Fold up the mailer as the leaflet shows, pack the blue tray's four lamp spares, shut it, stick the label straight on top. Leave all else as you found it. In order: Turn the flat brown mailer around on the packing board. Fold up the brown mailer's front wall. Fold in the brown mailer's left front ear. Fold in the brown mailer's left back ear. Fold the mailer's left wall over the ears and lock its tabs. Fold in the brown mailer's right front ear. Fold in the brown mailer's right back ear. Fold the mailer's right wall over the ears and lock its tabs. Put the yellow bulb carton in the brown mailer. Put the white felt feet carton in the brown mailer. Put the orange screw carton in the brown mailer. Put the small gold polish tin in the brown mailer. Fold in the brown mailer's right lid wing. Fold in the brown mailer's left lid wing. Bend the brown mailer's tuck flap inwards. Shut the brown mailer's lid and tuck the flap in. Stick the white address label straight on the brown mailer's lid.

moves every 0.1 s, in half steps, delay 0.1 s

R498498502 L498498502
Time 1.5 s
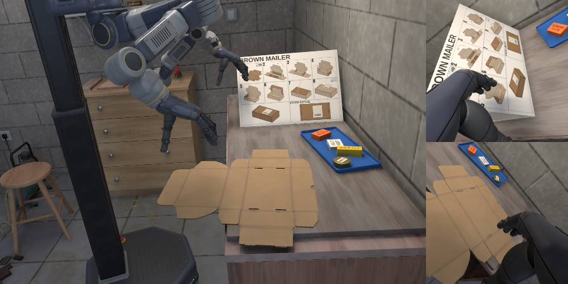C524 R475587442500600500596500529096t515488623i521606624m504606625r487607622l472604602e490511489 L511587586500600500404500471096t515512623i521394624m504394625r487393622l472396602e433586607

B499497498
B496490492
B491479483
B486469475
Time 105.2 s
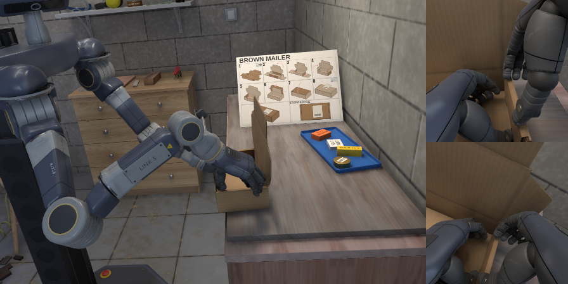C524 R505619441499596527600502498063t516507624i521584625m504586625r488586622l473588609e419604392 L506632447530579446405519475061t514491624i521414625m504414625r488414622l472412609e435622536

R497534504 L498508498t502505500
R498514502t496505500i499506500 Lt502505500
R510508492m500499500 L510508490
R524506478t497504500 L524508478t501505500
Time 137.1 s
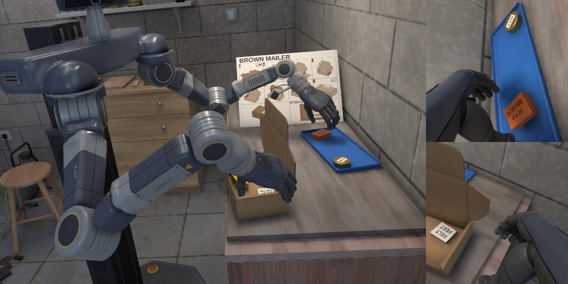C524 R516603409492590543599502514072t515504624i521591625m504590625r488591622l473592608e430601379 L588623542535591520449500586071t515497624i521410625m504410625r488410622l473412609e493606580

L496532501500498500500l499503500
L496536501t500495500i500505500m500505500r500504500l499502500
L498532500t500499500i500501500m500501500r500505500l499499499
L498530500t500495500i500503500m500501500l499497498
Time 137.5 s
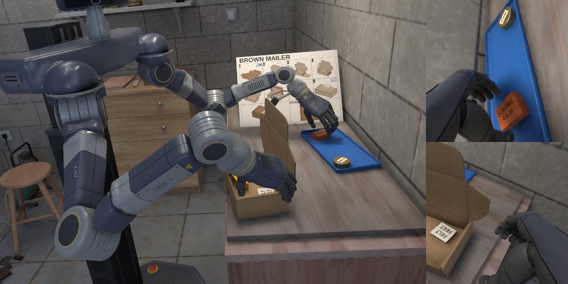C524 R516603409492590543599502514072t515504624i521591625m504590625r488591622l473592608e430601379 L587629542535592521449500586062t515492624i521415625m504415625r488414622l473418611e491608579

L498526500t500497500m500503500l499494498
L498516502t500496500m500502500l499497498
Lt500499500m500502500l499495498
Ll499498499
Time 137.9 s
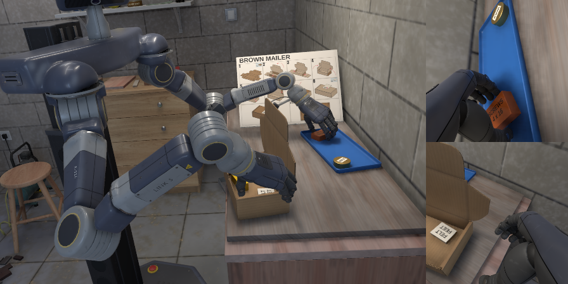C524 R516603409492590543599502514072t515504624i521591625m504590625r488591622l473592608e430601379 L587633542535591520449500586056t515488624i520417625m504417625r488417622l473418611e490611578

Ll499497499
Lt500496500i501504500m500504500r500504500l499496498
Lt500488500i501512500m500512500r500512500l499503498
Lm500512500
Lt500499500i500501500m500501500r500505500l500507498
Lt501496499i500501500m500500499r500503499l500506499
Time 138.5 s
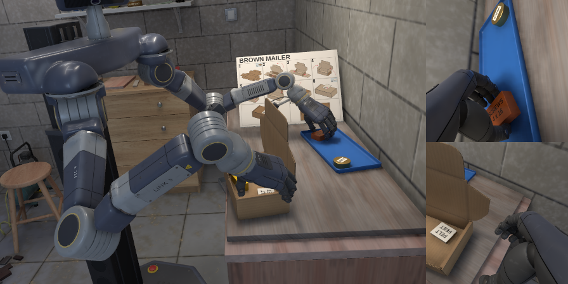C524 R516603409492590543599502514072t515504624i521591625m504590625r488591622l473592608e430601379 L587633542535591520449501586039t515480624i521425625m504426626r488426622l473421610e489611578

Lt501494499
Lt501492499i500503500m500503499
Li500504500r500502500l500502500
L496496499t500495499m500504499r500503500l500502500
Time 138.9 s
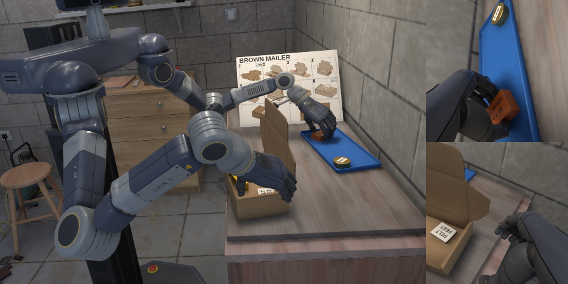C524 R516603409492590543599502514072t515504624i521591625m504590625r488591622l473592608e430601379 L587633542535591520449501586038t516478624i521425625m504425625r488429621l473427609e489611578

L482478497500506500500i500505499l500502500
L463458492498512502500t499495499i500504499m500503500r500501500l500502500
L434452484497516504500t499496499i500502499e482500521
L408458478497518504500t499495499e468512521
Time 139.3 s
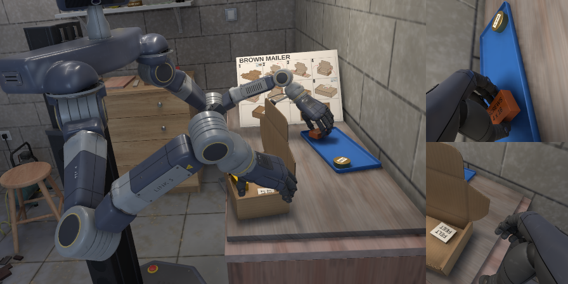C524 R516603409492590543599502514072t515504624i521591625m504590625r488591622l473592608e430601379 L584629541535592518452501588037t516479624i521427625m504427625r488430621l473429609e488611579

L397470476495520503500i500502500e457524513
L395478474495520503500t500494499e455528504
L395484472495520503500i500503500e455528500
L394486469495520505500t500493499r500501500e456526498
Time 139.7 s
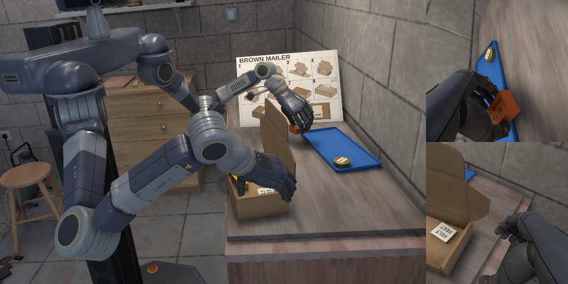C524 R516603409492590543599502514072t515504624i521591625m504590625r488591622l473592608e430601379 L563622536536593511465502594037t515479624i521426625m504426626r488430621l473430609e479615582

L394486467495520505500i500504499
L394486465495520505500
L397486462495520505500
L400484458497520504500
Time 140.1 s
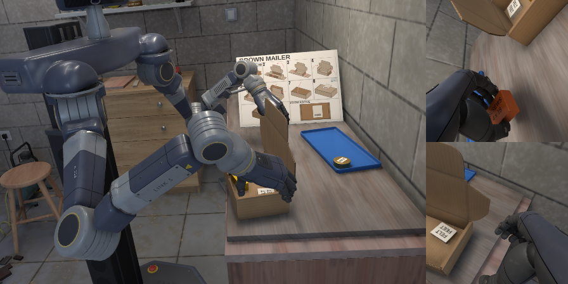C524 R516603409492590543599502514072t515504624i521591625m504590625r488591622l473592608e430601379 L540619528534594502480505598037t515478624i521426625m504426626r488431622l473430609e470621581

L403480451497518504500
L409478442495516503500e496510489
L419476431498512502500e516500493
L432472421
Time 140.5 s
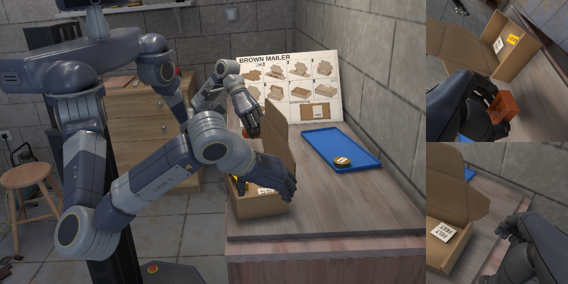C524 R516603409492590543599502514072t515504624i521591625m504590625r488591622l473592608e430601379 L519615517533594496493507599037t515478624i521426625m504426626r488431621l473430609e465625577

L455472409502498498500t500495499i500503500
L477478399503492496500t500496500i500502500
L502492395503486494500t500495500
L520510396505482495500i500503500
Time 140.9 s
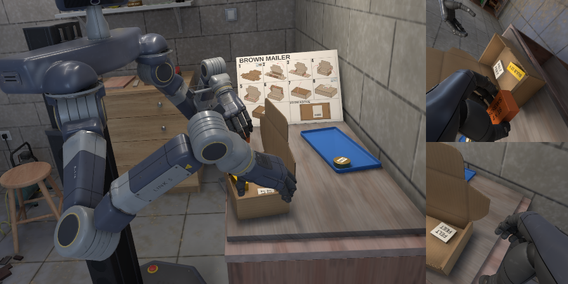C524 R516603409492590543599502514072t515504624i521591625m504590625r488591622l473592608e430601379 L509610498534594498493505600037t515479624i521426625m504426626r488431621l473430609e481620573

L530538410505480495500t500493499i500504500m500503499l500501500
L533564429503480492500t500492499m500504499
L526582454503484494500r500501500e477526480
L517586474503486494500i500504499e462530497
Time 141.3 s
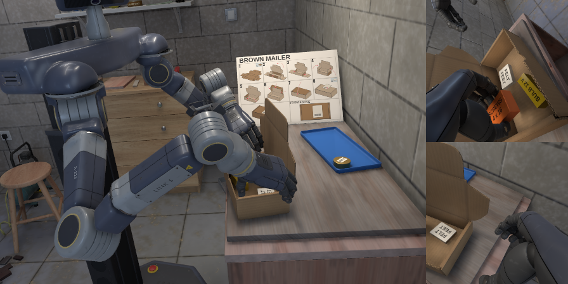C524 R516603408492590543599502514072t515504624i521591625m504590625r488591622l473592608e430601379 L515617478537593507479502598037t515479625i521426626m504427625r488431621l473430609e492617561

L510572492503490496500
L502550498
L500526502500498500500t500493498
Lt500494499i500503500
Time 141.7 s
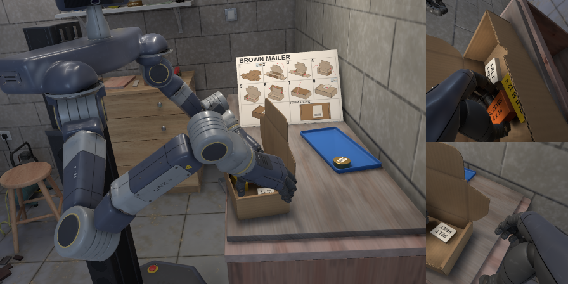C524 R516603409492590543599502514072t515504624i521591625m504590625r488591622l473592608e430601379 L518632474539591511472500596037t515479625i521427625m504427625r487431622l473430609e485623560

hold
hold
Lt500497500i500501500m500501500
Lt500499500i500500499m500499500
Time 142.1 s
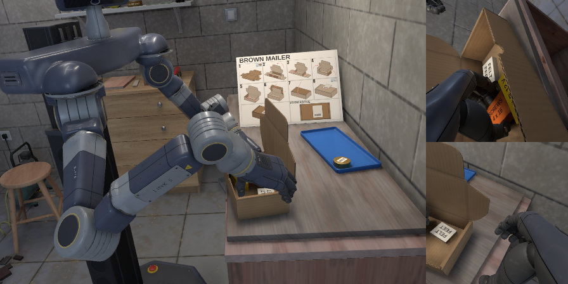C524 R516603409492590543599502514072t515504624i521591625m504590625r488591622l473592608e430601379 L518633474539591511472500596037t515479625i521427626m504427625r487432621l473430609e484623561

Lt500501500i500498500m500498500r500498500l500498500
Lt500503500i500497500m500497500r500497500l500497500
Lt500504500i500496500m500496500r500495500l500495500
Lt500506500i500495500m500495500r500492500l500490500
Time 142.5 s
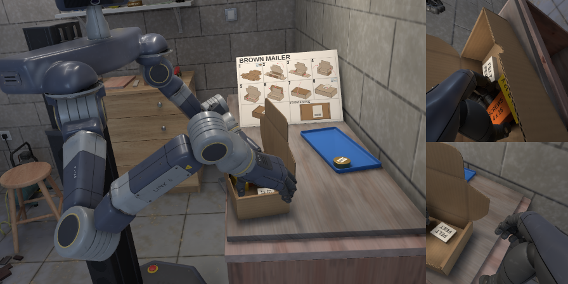C524 R516603409492590543599502514072t515504624i521591625m504590625r488591622l473592608e430601379 L518633474539591512472500596042t515481625i521424626m504424626r487430621l472428609e484623561

Li500497500r500490500l500491500
Li500498500l500493500
Lr500496500l500497500
hold
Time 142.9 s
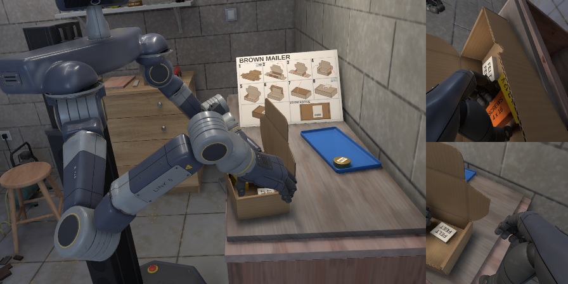C524 R516603409492590543599502514072t515504624i521591625m504590625r488591622l473592608e430601379 L518634474539592512471500596051t515486625i521421625m503420626r487420621l472419609e484623561

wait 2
L500498502
L500494502
L500480502
L498460502
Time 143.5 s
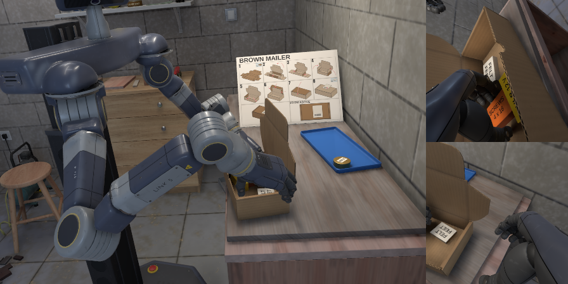C524 R516603409492590543599502514072t515504624i521591625m504590625r488591622l473592608e430601379 L518633474539591512471500596051t515486625i521420625m504420626r487419621l472418609e484623561

L492438509494504501500
L484420522485514505500
L475412538480520509500
L469414551480520509500
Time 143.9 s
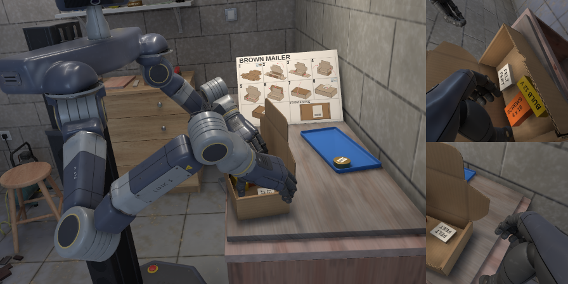C524 R516603408492590543599502514072t515504624i521591625m504590625r488591622l473592608e430601379 L516618477537593502478506597051t515486625i521420625m504420626r487419621l472418609e489620561

L473418562482516511500
L482422570484514511500
L501428575488512512500e504474547
L524434575489508514500e508468546
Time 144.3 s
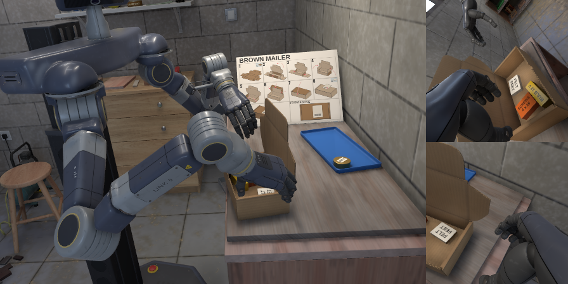C524 R516603409492590543599502514072t515504624i521591625m504590625r488591622l473592608e430601379 L511601490529594486489518598051t515486625i521420625m504420626r487419621l472418609e488617569

L547444569491502515500e514468537
L571458557493496515500e518468525
L588474542496492513500
L599490527500490512500
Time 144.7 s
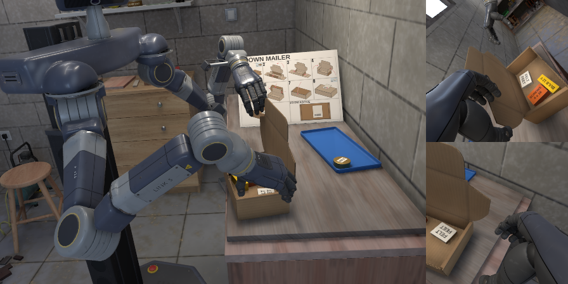C524 R516603409492590543599502514072t515504624i521591625m504590625r488591622l473592608e430601379 L523590503519596479487523596051t515486625i521420625m504420626r487419621l472418609e491610577

L602504512502488511500
L602514499501488508500
L599522493501486506500
L596530486503486505500e527478482
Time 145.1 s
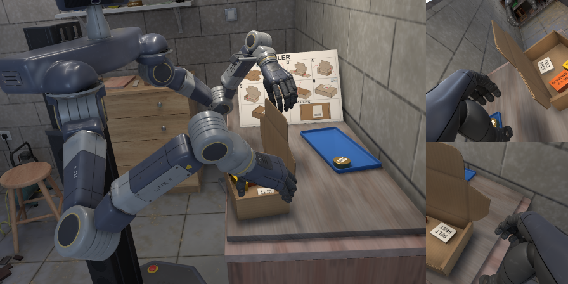C524 R516603409492590543599502514072t515504624i521591625m504590625r488591622l473592608e430601379 L545591505513597481478522595051t515486625i521420625m504420626r487419621l472418609e497604576

L591538477503488505500
L590544473503488505500
L586550470501488504500
L581554465502488502500
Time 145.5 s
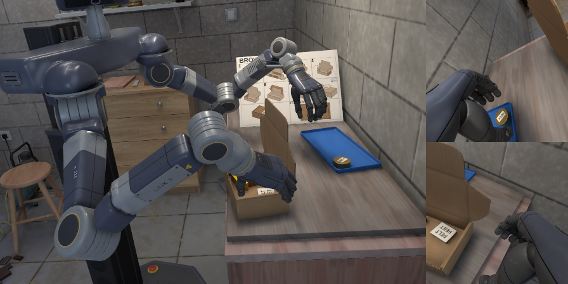C524 R516603409492590543599502514072t515504624i521591625m504590625r488591622l473592608e430601379 L565600500509598484468518593051t515486625i521420625m504420626r487419621l472418609e503600570

L576558462504488503500
L570562461504488503500
L561566462502488502500
L549568466502488502500e512494464
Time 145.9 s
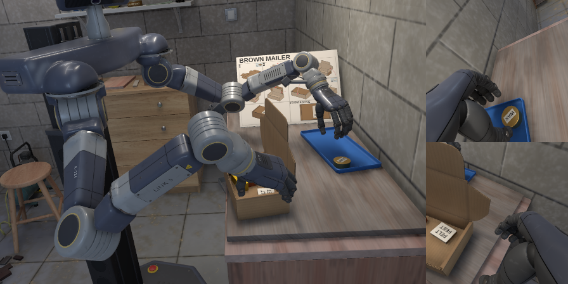C524 R516603409492590543599502514072t515504624i521591625m504590625r488591622l473592608e430601379 L581613493507599486460515590051t515486625i521420625m504420626r487419621l472418609e508597561

L528552477502492500500
L510524490
L500506498500498498500
hold
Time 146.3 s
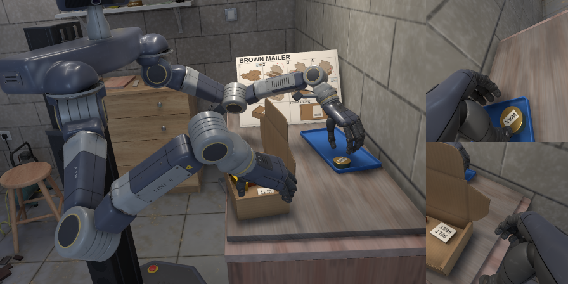C524 R516603409492590543599502514072t515504624i521591625m504590625r488591622l473592608e430601379 L587622488506599487455514588051t515486625i521420625m504420626r487419621l472418609e510596555

L498498502
L498502500502494498500t500506500i500494500m500494500r500494500l500494500
L500508500507484497500
L500512498509476495500
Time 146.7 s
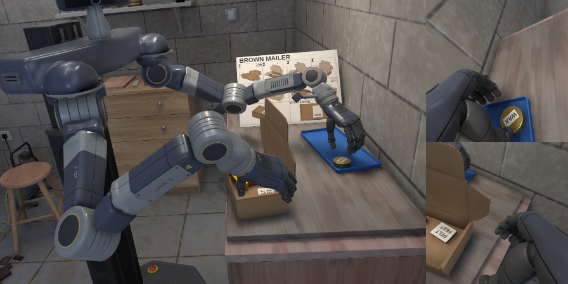C524 R516603409492590543599502514072t515504624i521591625m504590625r488591622l473592608e430601379 L587622488508599489452513587056t515489625i521417625m503417626r487417621l472414610e510597555

L500514498509474495500i500498500l500499500
L500514498509476495500
L500514498509476493500
L500516498509480495500
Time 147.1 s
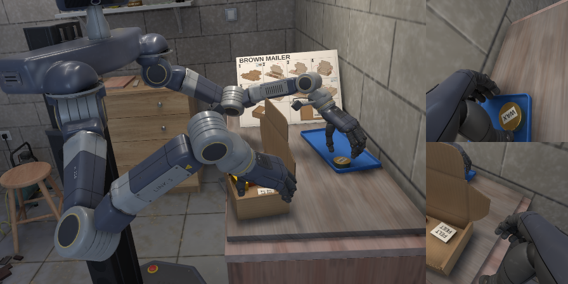C524 R516603409492590543599502514072t515504624i521591625m504590625r488591622l473592608e430601379 L588625488512599498437509577063t515492625i521414625m503414626r487414621l472411609e509599556

L500522498507486497500
L500528500502492498500
L498532502
L498524502
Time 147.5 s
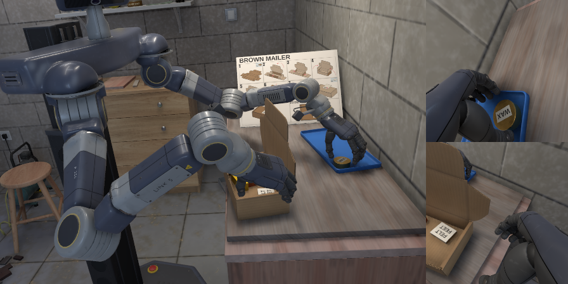C524 R516603409492590543599502514072t515504624i521591625m504590625r488591622l473592608e430601379 L589631488514599503430508571063t515492625i521414625m503414626r487414621l472412609e507601555

hold
L497512504i500499500
hold
hold
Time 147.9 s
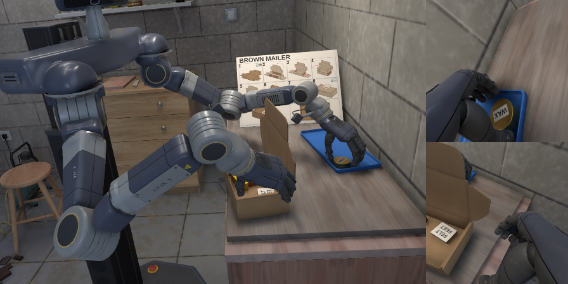C524 R516603409492590543599502514072t515504624i521591625m504590625r488591622l473592608e430601379 L589632488515599502430510571063t515492625i521414625m503414626r487414621l472412609e506603555

L497506504i500501501m501501500r500504500l500504500
L497500504t500495500i500504501m501502500
L499500504t501490499i500506500m500503499
L499504504
L497508506t500492499i500507499m500504499
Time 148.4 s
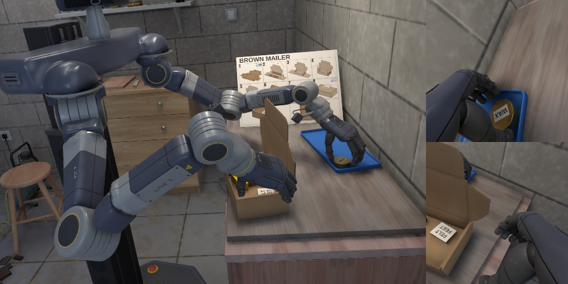C524 R516603409492590543599502514072t515504624i521591625m504590625r488591622l473592608e430601379 L589632488515599502430509571058t515488625i521415626m504416625r487417621l472416610e507603555

L497508504t499504500i500499500m500501500
L498504502i500498500
Lt500506501
hold
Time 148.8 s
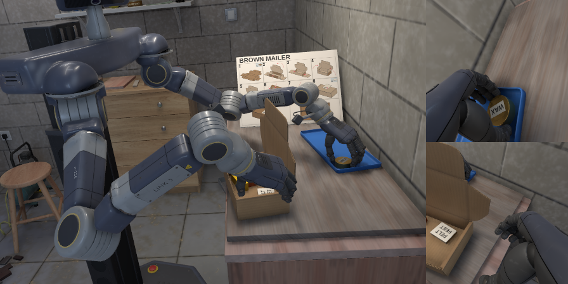C524 R516603409492590543599502514072t515504624i521591625m504590625r488591622l473592608e430601379 L589633488514599503430508571052t515485624i521419625m504418625r487417621l472416610e506603555

Lt500504500
L498500502t500497500i500504500m500504500r500504500l500503500
Lt500495500i500505500r500505500l500504500
Lm500504500r500505500
Li500505500m500504500r500505500l500504500
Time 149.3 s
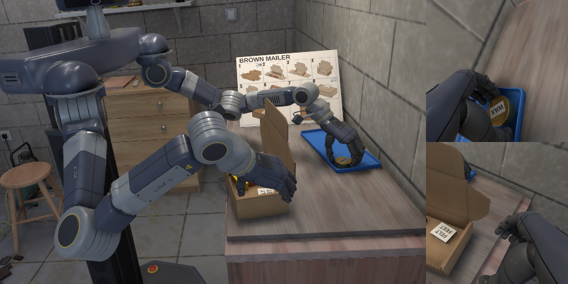C524 R516603409492590543599502514072t515504624i521591625m504590625r488591622l473592608e430601379 L589633488514599503430508571050t515487624i521421625m504421625r487420621l472418610e506603555

Lt501501500i501500500m500504500r500504500l500504500
Lt501499500m500499500r500504500l500505500
Lt501494499i500502500m500499500
Lt501489499i500505500m500501500
Lt501488499
Lt501489499i500508499m500504500r500501500l501501500
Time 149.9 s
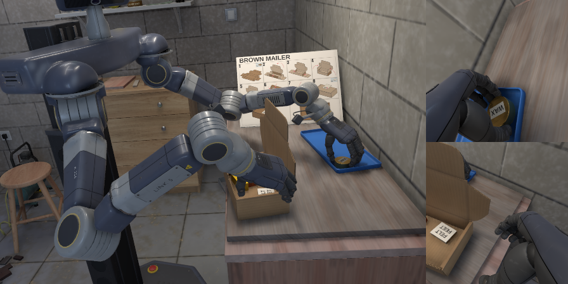C524 R516603409492590543599502514072t515504624i521591625m504590625r488591622l473592608e430601379 L589633488514599503430508571045t515483624i521423626m504422625r487427621l472425610e506603555

L498494502500502498500t501489498m500505499r500502500l501502500
L490472496500510498500i499509498r500503500l500503500
L483446491499518496500t500489498i499509499e510480510
L470422485497520495500
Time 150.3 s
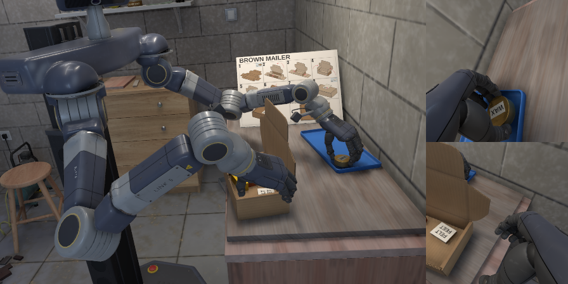C524 R516603409492590543599502514072t515504624i521591625m504590625r488591622l473592608e430601379 L587629487515599502434508575044t515483624i521423625m504423625r487429621l472427610e507603555

L457410478498520498500
L450408471498518498500
L449410469498516498500
L446412470498514500500
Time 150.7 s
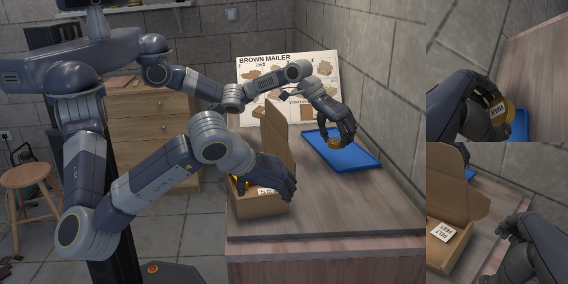C524 R516603409492590543599502514072t515504624i521591625m504590625r488591622l473592608e430601379 L579611482518598498446511583044t514483624i521423626m504423625r487430621l472428610e509597557

L442414470498512500500e519464493
L438416469498510500500e517464493
L436420469498510500500e517464487
L432422468496510499500e517462483
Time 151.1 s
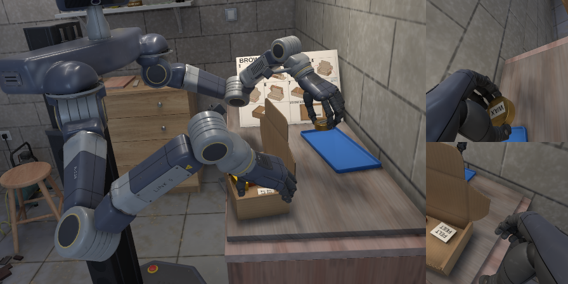C524 R516603409492590543599502514072t515504624i521591625m504590625r488591622l473592608e430601379 L566592475519598495453513587044t514483624i521424626m504423625r487430621l472428610e513590555

L431426468498510500500
L427430467498508500500
L423434464498508500500
L419442466498508500500
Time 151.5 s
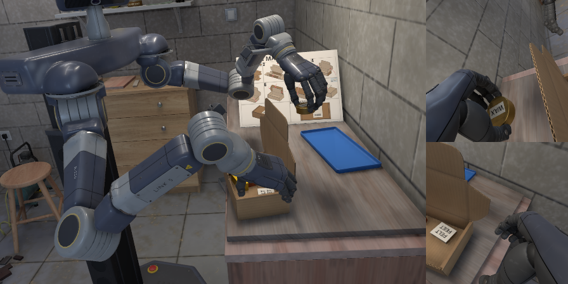C524 R516603409492590543599502514072t515504624i521591625m504590625r488591622l473592608e430601379 L551577467519598493459515590044t514483624i521424626m504423625r487430621l472428610e517582551

L413450465498508500500
L407468462496506501500
L405488461496506501500e502490466
L411518464498506500500e498508475
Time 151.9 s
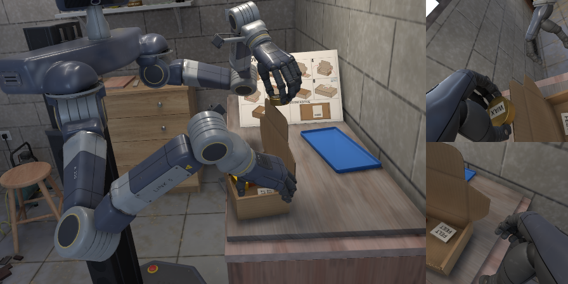C524 R516603409492590543599502514072t515504624i521591625m504590625r488591622l473592608e430601379 L532568458519598489464517592044t514483624i521424626m504423625r487430621l472428610e519576544

L420546468498506500500e493528481
L433572474498506502500e488552490
L449588479498506502500e482564501
L464596484498506500500e476572512
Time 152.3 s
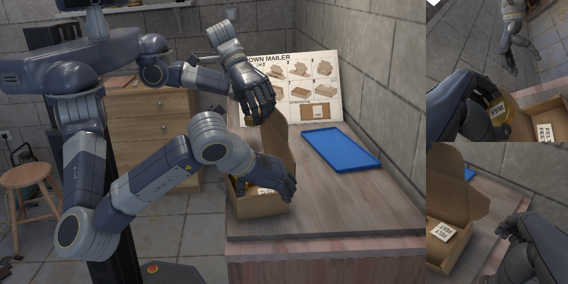C524 R516603408492590543599502514072t515504624i521591625m504590625r488591622l473592608e430601379 L516580451518598487468518593044t514483624i521424626m504423625r487430621l472428610e517582539

L474600487498504500500e470574519
L480604488498504500500e465574524
L486604489498506500500
L491604492496506499500
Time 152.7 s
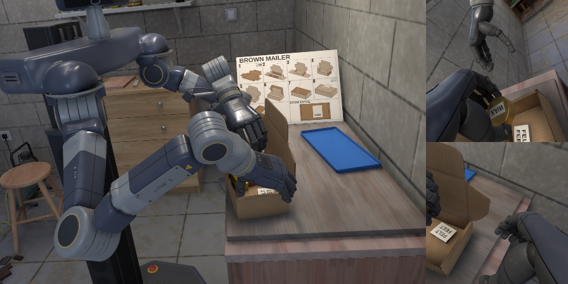C524 R516603409492590543599502514072t515504624i521591625m504590625r488591622l473592608e430601379 L510602447518597485472519594044t514483624i521424626m504423625r487430621l472428610e511597543

L496604497496504499500
L498598500e454554531
L498586502
L498566502
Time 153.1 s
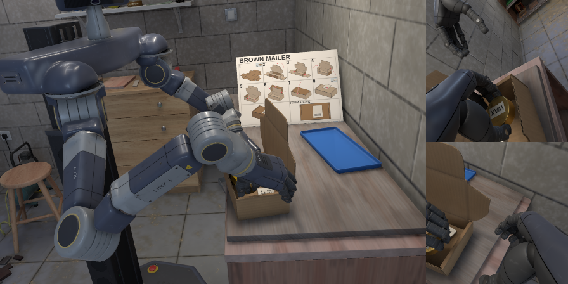C524 R516603409492590543599502514072t515504624i521591625m504590625r488591622l473592608e430601379 L510624446518597483474521594044t514483624i521424626m504423625r487430621l472428610e500612549

L500546502
L499522504
hold
hold
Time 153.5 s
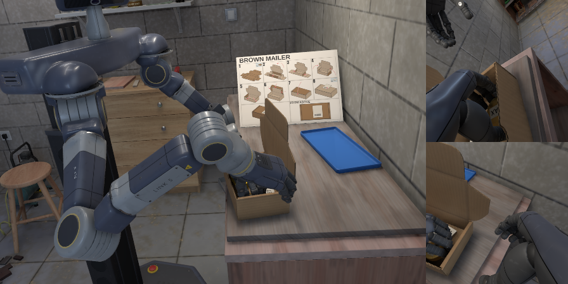C524 R516603409492590543599502514072t515504624i521591625m504590625r488591622l473592608e430601379 L510633446518597483474521594044t514483624i521423626m504423625r487430621l472428610e495617552

hold
R544496514508492499500 Lt500494500i500504500m500502500
R591494524518486499500 Lt500499500i500500501m500501500
R611494529522486502500 Lt500501500i500498500m500498500r500498500l500498500
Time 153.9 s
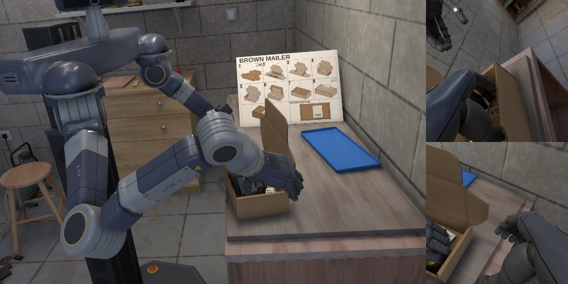C524 R522602410491588547598501518072t515503624i521591625m504590625r488591622l473592608e434600379 L509633446518597483474521594045t514483624i521423626m504423625r487430621l472428610e495617552

R609494529522488504500 Lt500503500i500497500m500497500r500497500l500497500
R604492534524490504500 L500498502t500504500i500496499m500496500r500495500l500495500
R596492541528492505500e594454545 L498492502t500506500i500496500m500496500r500491500l500492500
R572496555533496508500e573470545 L498472502r500490500l501492500
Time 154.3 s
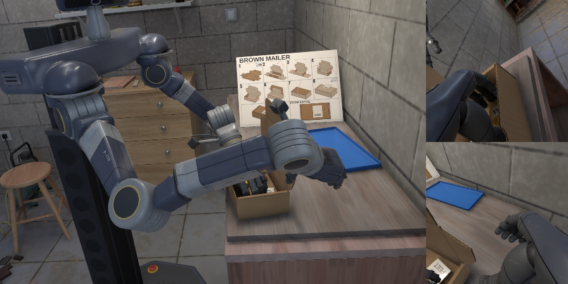C524 R546601417483578560596501527072t515503624i521591625m504590625r488591622l473592608e456592385 L510632446518597484474521594051t514486624i521419626m504420625r487426621l472424610e495617552

R542498564533498508500 L498448502i500499500l501493500
R517498544521498506500 L498428502t501500500
R503498517 L498416502498498502500
L498406502490484508500e534464478
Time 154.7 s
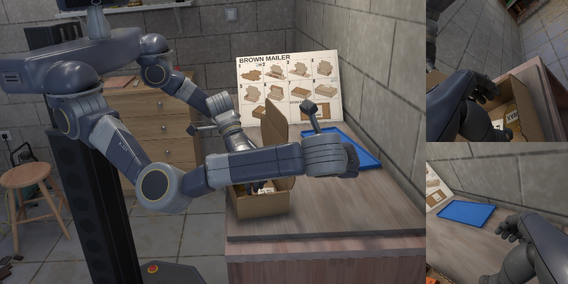C524 R554600428477564573596501529072t515503624i521591625m504590625r488591622l473592608e467588394 L510620446517597483474521594057t515489624i521418626m504417625r487417621l473416610e500613549

L499400504481468515500e525472474
L503396507477458518500e522474467
L505398507478456521500e523466459
L510398510482458521500e528454454
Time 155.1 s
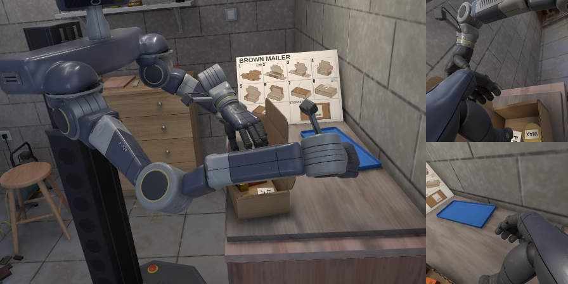C524 R554600428477564573596500529072t515503624i521591625m504590625r488591622l473592608e467588394 L510598447512596473449529581056t515489624i521418626m504417625r487417621l473416610e506606543

L516400515486458522500e531444453
L523408522488454522500e530438456
L530416527492454523500
L539434531496454524500e523438475
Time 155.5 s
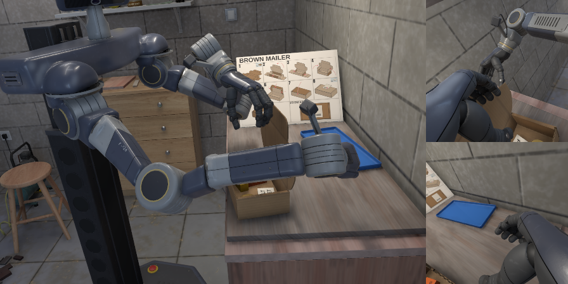C524 R554601428477564573596500529072t515503624i521591625m504590625r488591622l473592608e467588394 L514578450506594466421525556056t515489624i521418626m504417625r487417621l473416610e512594533

L545452534498452522500e524432500
L548470537499452520500e523432522
L548486539501452520500e519438532
L548498539503452519500e515444533
